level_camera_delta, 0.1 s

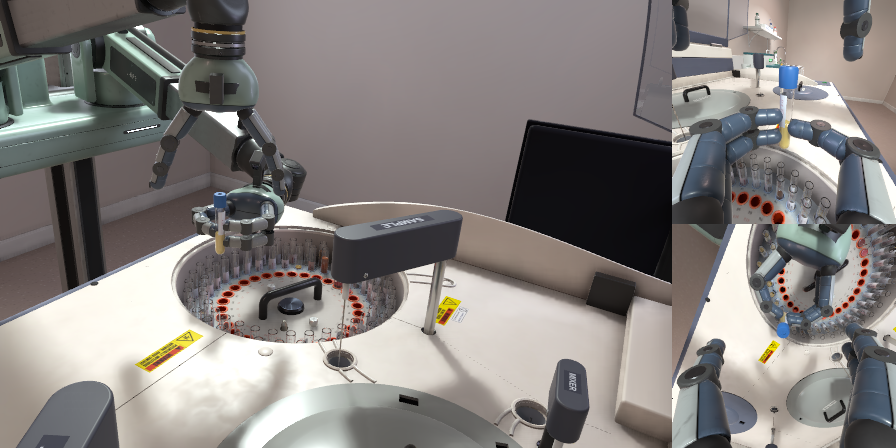R -127 220 626, 0 100 0, 99 0 13, 126, tips 0 -75 146, 12 73 147, -12 73 147. L -129 297 627, -26 0 -96, -96 0 26, 5, tips 0 12 129, 12 -9 130, -12 -9 130. Camera 388, 3 40 92, 100 -8 0

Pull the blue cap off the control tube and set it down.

R500500500500500500482t500512500i500488500m500487500 L500500500500500500495t500486490i500513493m500513492
